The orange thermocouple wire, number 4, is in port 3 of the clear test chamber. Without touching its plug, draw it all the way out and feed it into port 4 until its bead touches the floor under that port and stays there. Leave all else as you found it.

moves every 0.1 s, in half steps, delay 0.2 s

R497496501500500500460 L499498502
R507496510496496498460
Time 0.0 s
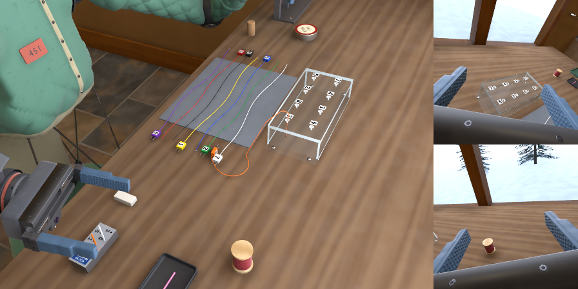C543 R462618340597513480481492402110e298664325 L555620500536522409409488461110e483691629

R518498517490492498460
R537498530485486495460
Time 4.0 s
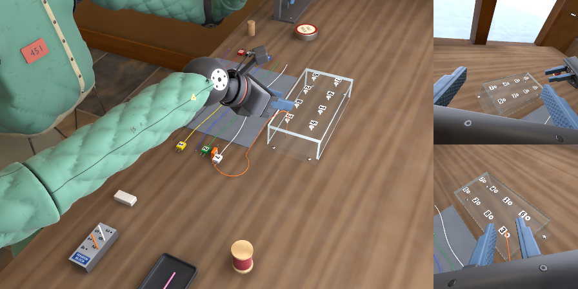C543 R532644434572556541551498414030e403609322 L555620501536522409409488461110e483690629

hold
hold
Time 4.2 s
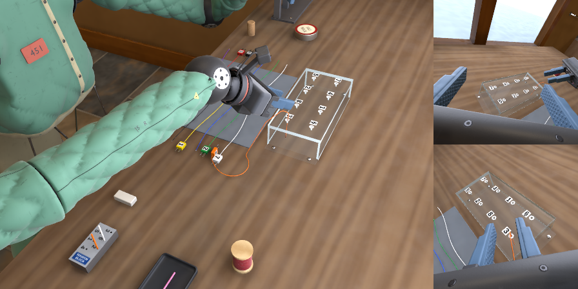C543 R532644434572556542550500414030e403609323 L555620501536522409409488461110e483690629

hold
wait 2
R496494498
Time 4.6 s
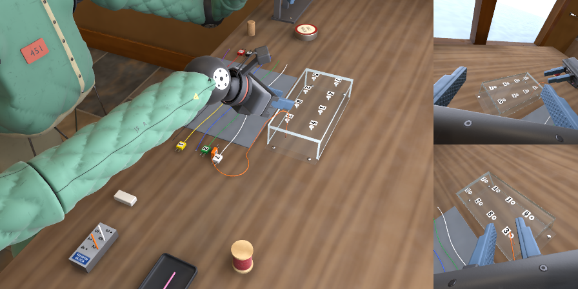C543 R532644434572556542550500414030e403609323 L555620501536522409409488461110e483690629

hold
R496496500
hold
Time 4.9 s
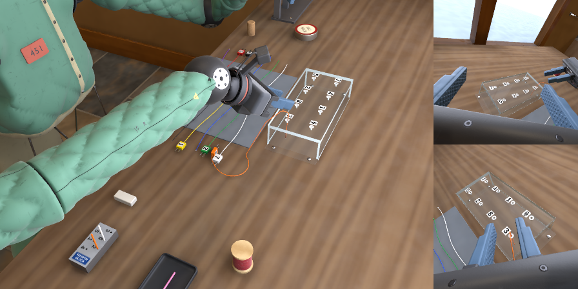C543 R532644434572556542550500414030e403609322 L555620501536522409409488461110e483690629

hold
R504510502
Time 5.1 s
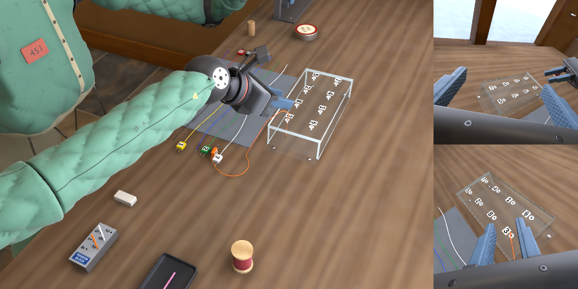C543 R532644434572556542550500414030e403609322 L555620501536522409409488461110e483690629

R509526504
R512536508
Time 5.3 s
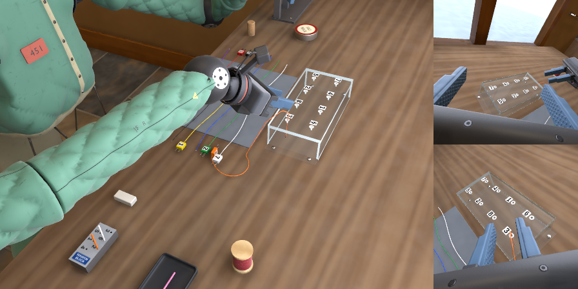C543 R532645435572556542550500414030e403610323 L555620501536522409409488461110e483690629

R510534507
R508530506
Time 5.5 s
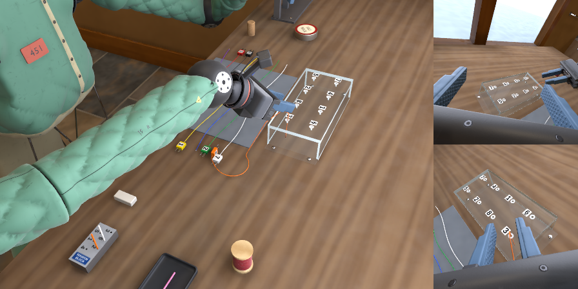C543 R534649435572556542550500414030e405612323 L555620501536522409409488461110e483690629

R506524505
R503512503
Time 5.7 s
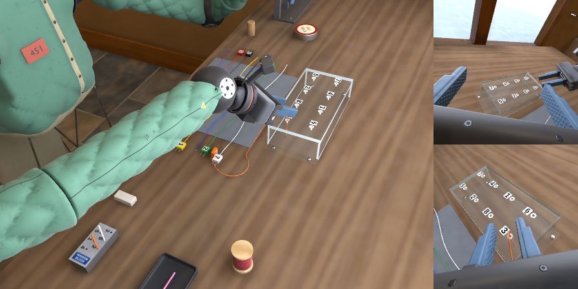C543 R535652436572556542550500414030e406614324 L555620501536522409409488461110e483690629

R500502500
hold
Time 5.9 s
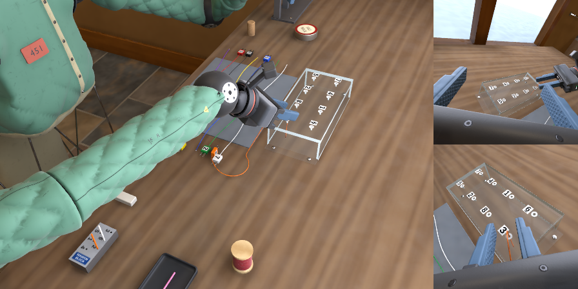C543 R535654437572556542550500414030e407615324 L555620501536522409409488461110e483690629

hold
R497496501500500500470
hold
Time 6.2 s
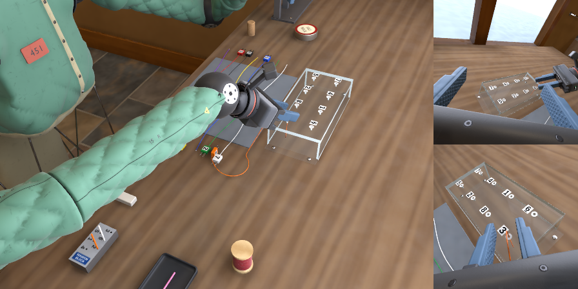C543 R536654436572556542550500414030e407615324 L555620501536522409409488461110e483690629

hold
hold
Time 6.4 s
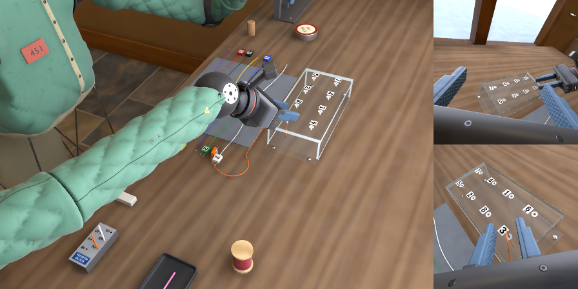C543 R536654437572556542550500414020e407615324 L555620501536522409409488461110e483690629

hold
hold
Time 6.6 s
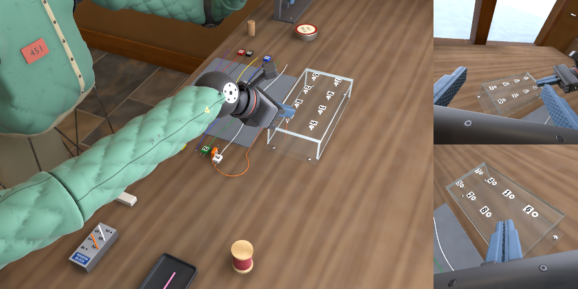C543 R536654437572556542550500414000e407615324 L555620501536522409409488461110e483690629

hold
hold
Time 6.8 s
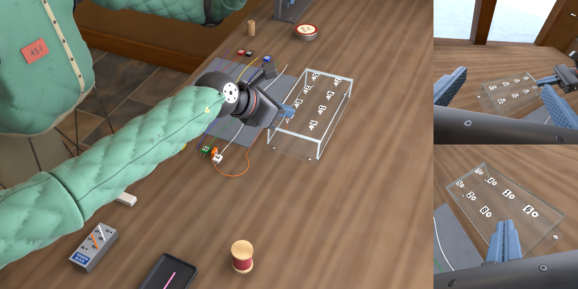C543 R536654437572556542550500414000e407615324 L555620501536522409409488461110e483690629

hold
R498480499
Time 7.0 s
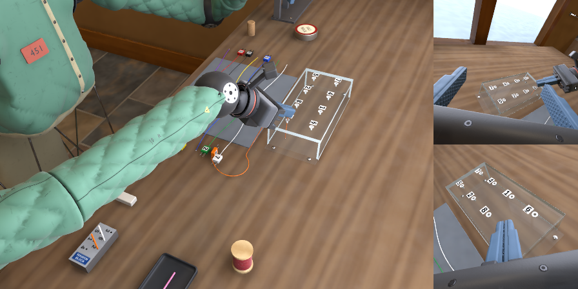C543 R536654437572556542550500414000e407615324 L555620501536522409409488461110e483690629

R498460499
R498448499
